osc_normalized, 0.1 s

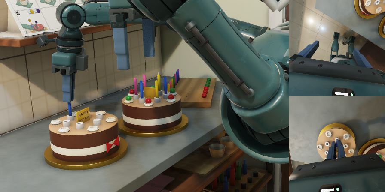R 587 -2 146, 14 2 -99, 17 -98 0, 7. L 307 173 287, 0 0 -100, 0 -100 0, 110. Base. Camera -16 891 427, 39 -88 -27, -92 -38 -6

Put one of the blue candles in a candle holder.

[-0.001, 0.000, -0.016, 0.000, 0.000, 0.000, 0.91, 0.000, 0.000, 0.000, 0.000, 0.000, 0.000, -1.00, 0.000, 0.000, 0.000]
